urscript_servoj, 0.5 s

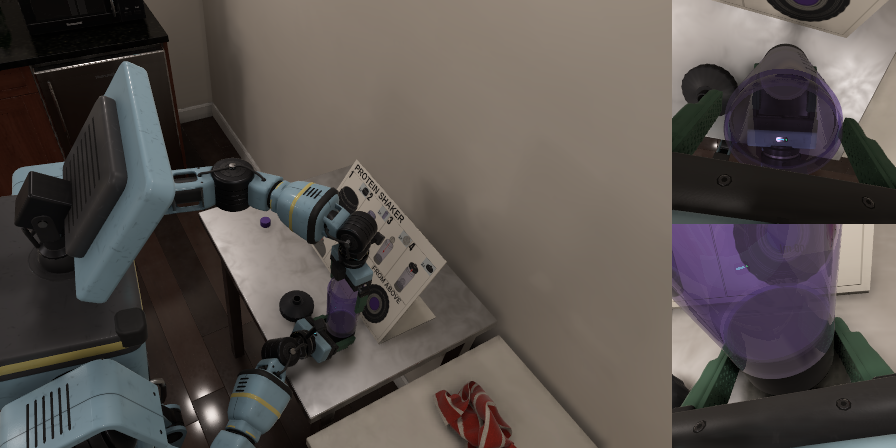R joints 29 6 -49 85 -25 -40 -131, 542 15 16, 88 29 -39, 32 -95 2, 79. L joints 94 4 -87 56 -93 91 -120, 547 19 178, -1 0 -100, 14 -99 0, 106. Torso joints 519. Base. Camera 160 -641 1191, 32 62 -72, 92 -37 8
servoj([0.5005, 0.1103, -0.8568, 1.4845, -0.4354, -0.7009, -2.2836]) # right
rq_move(73) # right
servoj([1.6414, 0.0639, -1.5228, 0.9723, -1.6275, 1.5839, -2.0946]) # left
rq_move(10) # left
set_torso([0.519])
set_base([0.000, 0.000, 0.0000])

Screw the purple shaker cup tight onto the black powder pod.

servoj([0.5014, 0.1106, -0.8578, 1.4846, -0.4332, -0.7026, -2.2859]) # right
rq_move(95) # right
servoj([1.6406, 0.0618, -1.5234, 0.9692, -1.6276, 1.5829, -2.0945]) # left
rq_move(125) # left
set_base([0.000, 0.000, 0.0001])
